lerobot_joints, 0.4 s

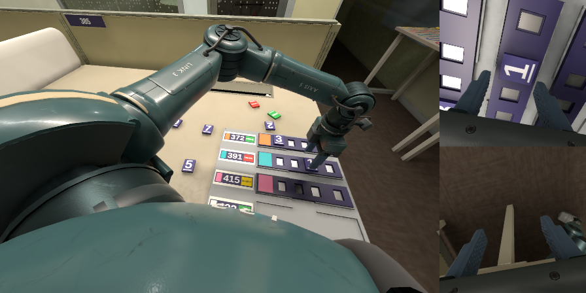R joints 94 45 -96 76 -87 88 -91, 551 -296 110, 0 0 -100, -85 -53 0, 72. L joints 96 14 -108 78 -81 75 5, 508 36 57, 0 0 -100, -84 -54 0, 58. Torso joints 287. Base. Head 42 49. Camera 87 52 461, 48 44 -76, 67 -74 0
{"right_j1.pos": 94.4, "right_j2.pos": 44.8, "right_j3.pos": -95.9, "right_j4.pos": 76.4, "right_j5.pos": -86.7, "right_j6.pos": 88.0, "right_j7.pos": -90.7, "right_grip.pos": 65, "left_j1.pos": 96.1, "left_j2.pos": 14.0, "left_j3.pos": -107.8, "left_j4.pos": 78.3, "left_j5.pos": -80.8, "left_j6.pos": 74.9, "left_j7.pos": 5.0, "left_grip.pos": 52, "t1.pos": 286.6, "forward.pos": 0.0, "left.pos": 0.0, "turn_left.pos": 0.0, "pan.pos": 42.2, "tilt.pos": 49.5}

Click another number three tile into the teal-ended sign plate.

{"right_j1.pos": 94.4, "right_j2.pos": 44.9, "right_j3.pos": -95.9, "right_j4.pos": 76.4, "right_j5.pos": -86.7, "right_j6.pos": 88.0, "right_j7.pos": -90.7, "right_grip.pos": 65, "left_j1.pos": 100.8, "left_j2.pos": 29.2, "left_j3.pos": -109.6, "left_j4.pos": 91.7, "left_j5.pos": -85.0, "left_j6.pos": 73.8, "left_j7.pos": 12.7, "left_grip.pos": 62, "t1.pos": 286.6, "forward.pos": 0.0, "left.pos": 0.1, "turn_left.pos": 0.0, "pan.pos": 42.0, "tilt.pos": 49.4}
